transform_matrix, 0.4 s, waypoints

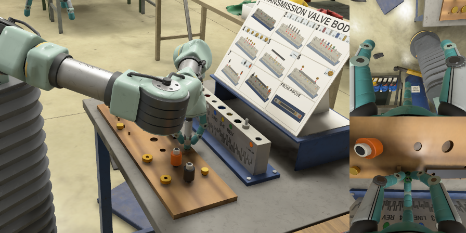R 403 -455 41, 0 0 -100, 83 56 0, 15, tips 0 -15 147, 14 8 147, -14 8 147. L 439 110 281, 0 0 -100, 0 -100 0, 142, tips 0 82 147, 71 -41 147, -71 -41 147. Base. Camera -411 -1007 644, 71 52 -48, 61 -79 4
right matrix: -0.556 0.831 -0.005 0.403 0.831 0.556 -0.001 -0.455 0.002 -0.005 -1.000 0.041; gripper: 0.015; thumb: 0.000 -0.015 0.147; index: 0.014 0.008 0.147; middle: -0.014 0.008 0.147
left matrix: 1.000 0.001 -0.002 0.439 0.001 -1.000 0.002 0.110 -0.002 -0.002 -1.000 0.281; gripper: 0.142; thumb: 0.000 0.082 0.147; index: 0.071 -0.041 0.147; middle: -0.071 -0.041 0.147
base: 0.000 0.000 0.000

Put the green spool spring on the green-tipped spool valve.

right matrix: -0.556 0.831 -0.005 0.405 0.831 0.556 -0.001 -0.458 0.002 -0.005 -1.000 0.066; gripper: 0.000; thumb: 0.000 -0.007 0.143; index: 0.002 0.002 0.141; middle: -0.003 0.002 0.141
left matrix: 1.000 0.001 -0.001 0.439 0.001 -1.000 0.001 0.109 -0.001 -0.001 -1.000 0.281
base: 0.000 0.000 0.001
